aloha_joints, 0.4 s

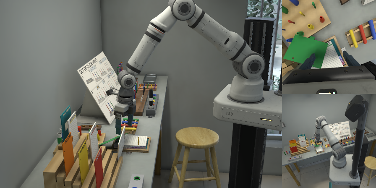R joints 54 46 102 -5 29 42, 382 -454 858, 0 -7 -100, -100 1 0, 94. Torso joints 554. Base. Camera 1723 303 1531, -85 -43 -32, -45 89 0
[0.937, 0.806, 1.777, -0.092, 0.501, 0.724, 0.85, 0.554, 0.000, 0.000, 0.000]

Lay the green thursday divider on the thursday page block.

[0.975, 0.767, 1.777, 0.038, 0.557, 0.691, 0.45, 0.554, 0.000, 0.000, 0.000]
